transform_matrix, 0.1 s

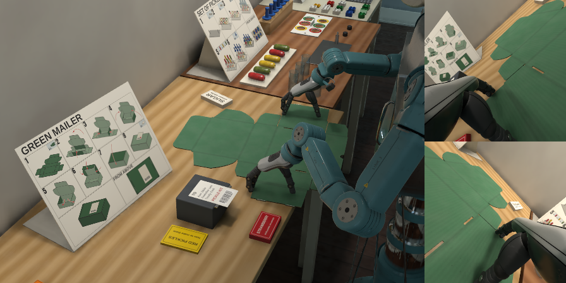R 423 -281 870, -7 0 -100, 100 4 -7, 96, tips 15 -13 123, 21 106 124, 4 107 125. L 410 161 869, -7 -1 -100, -99 -8 7, 96, tips 15 12 123, 21 -106 124, 5 -106 125. Base. Camera 119 1462 1912, 28 -78 -55, -94 -34 0
right matrix: -0.043 0.997 -0.071 0.423 0.999 0.043 -0.003 -0.281 0.000 -0.071 -0.997 0.870; gripper: 0.096; thumb: 0.015 -0.013 0.123; index: 0.021 0.106 0.124; middle: 0.004 0.107 0.125
left matrix: 0.085 -0.994 -0.073 0.410 -0.996 -0.084 -0.008 0.161 0.002 0.074 -0.997 0.869; gripper: 0.096; thumb: 0.015 0.012 0.123; index: 0.021 -0.106 0.124; middle: 0.005 -0.106 0.125
base: 0.000 0.000 0.000

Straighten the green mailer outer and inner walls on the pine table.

right matrix: 0.021 0.996 -0.089 0.388 1.000 -0.022 -0.001 -0.270 -0.003 -0.089 -0.996 0.867; thumb: 0.015 -0.012 0.123; index: 0.021 0.105 0.124; middle: 0.004 0.103 0.126
left matrix: 0.016 -0.996 -0.084 0.402 -1.000 -0.016 0.003 0.174 -0.004 0.084 -0.996 0.867; index: 0.021 -0.105 0.124; middle: 0.004 -0.104 0.126
